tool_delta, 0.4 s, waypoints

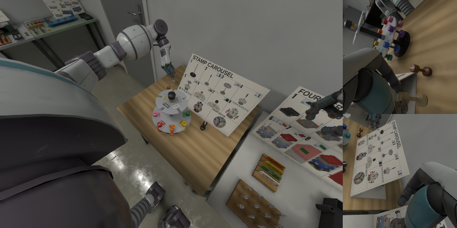R 454 306 167, 11 99 3, -28 0 96, 16, tips 21 33 153, 23 83 154, 9 55 93. L 12 498 649, 50 87 -3, 7 0 100, 5, tips 20 -40 152, 24 -77 154, 9 -54 81. Base. Head 44 57. Camera 620, 0 84 54, 100 0 0

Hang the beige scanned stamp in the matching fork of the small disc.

R500500500500500500500t500500500i500500500m500500499 L523449427502500504495t504476492i504523492m500500499 B500500500 E500500
